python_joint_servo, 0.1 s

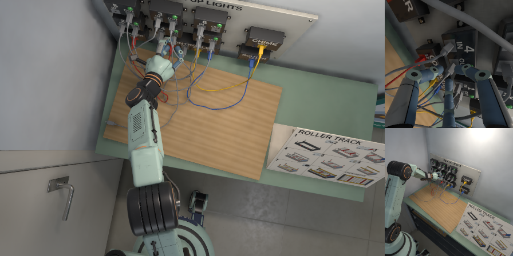R joints -21 28 98 63 -34 -8, 687 140 1075, 89 -17 -42, 20 -68 70, 26, tips 0 -21 147, 18 10 147, -18 11 147. Torso joints 270. Base. Camera 347 27 2015, 8 -1 -100, 17 -98 2
arm.servo_j([-0.365, 0.492, 1.717, 1.098, -0.588, -0.134])
arm.gripper.move(0.026)
arm.move_thumb(0.000, -0.021, 0.147)
arm.move_index(0.018, 0.010, 0.147)
arm.move_middle(-0.018, 0.011, 0.147)
torso.move(0.270)
base.move(0.000, 0.000, 0.000)

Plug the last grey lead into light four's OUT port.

arm.servo_j([-0.362, 0.488, 1.708, 1.128, -0.576, -0.190])
arm.gripper.move(0.016)
arm.move_thumb(0.000, -0.015, 0.147)
arm.move_index(0.014, 0.009, 0.147)
arm.move_middle(-0.014, 0.008, 0.147)
